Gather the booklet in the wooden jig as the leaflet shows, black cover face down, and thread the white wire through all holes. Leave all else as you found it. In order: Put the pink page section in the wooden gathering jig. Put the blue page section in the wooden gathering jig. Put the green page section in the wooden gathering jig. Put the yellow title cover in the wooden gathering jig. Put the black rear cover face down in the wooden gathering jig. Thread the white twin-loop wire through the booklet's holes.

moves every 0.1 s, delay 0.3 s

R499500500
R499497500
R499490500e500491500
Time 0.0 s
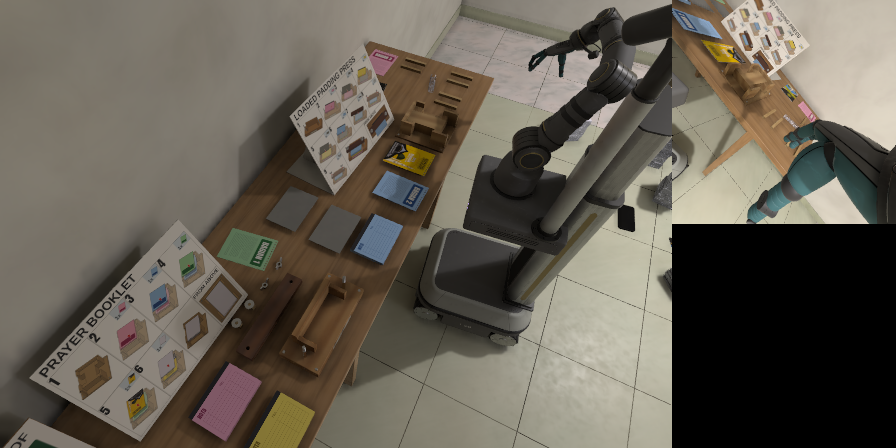C555 R677726561500600500406500535081t513490603i518589604m503590605e676676481

R499481501e500482500
R499473501e500475500
R499471501e500475500
R499473500e500476500
R499478500e500477500
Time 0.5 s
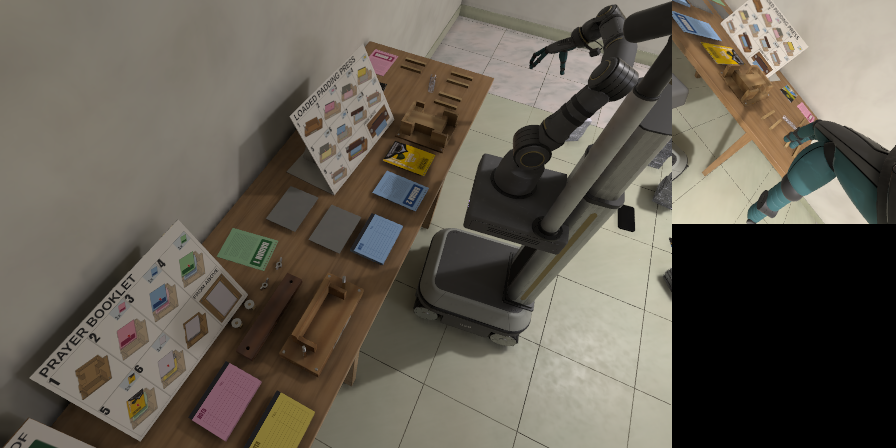C555 R677722561500600500406500535081t513490603i518589604m503590605e676673481

R499485500e501479500
hold
hold
hold
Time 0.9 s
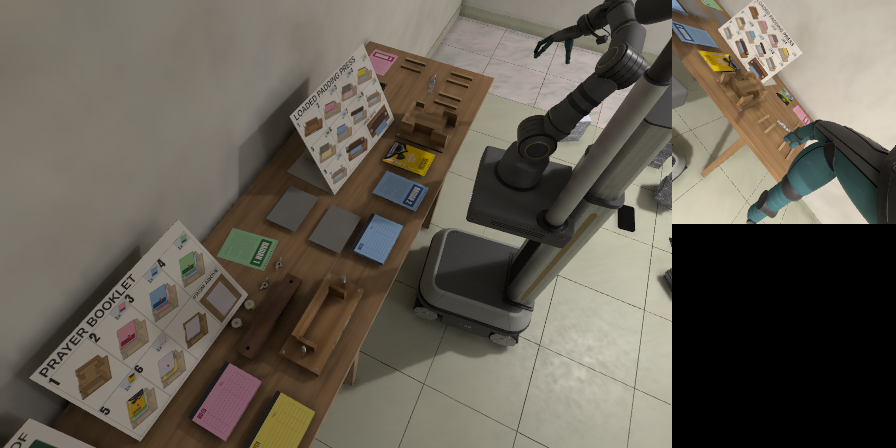C555 R677712561500600500406500535081t513490603i518589604m503590605e676664481

hold
hold
hold
B499498503
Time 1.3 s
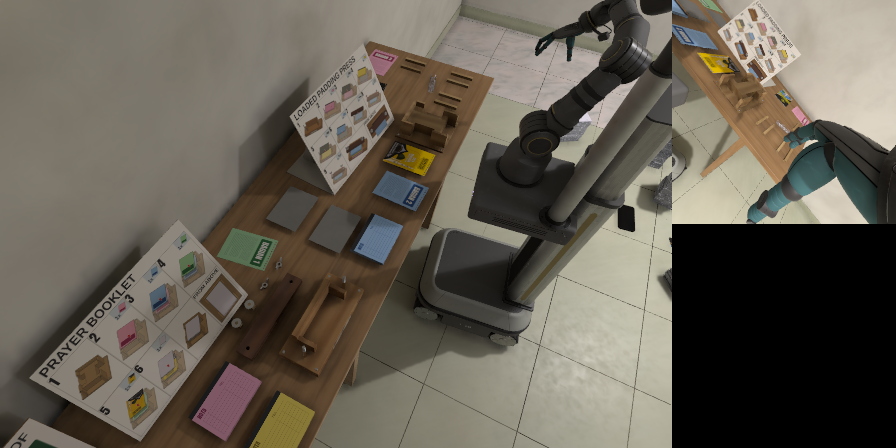C555 R677711561500600500406500535081t513490603i518589604m503590605e676661481

B496495507
B493491512
B489486517
B487482523
B484478528
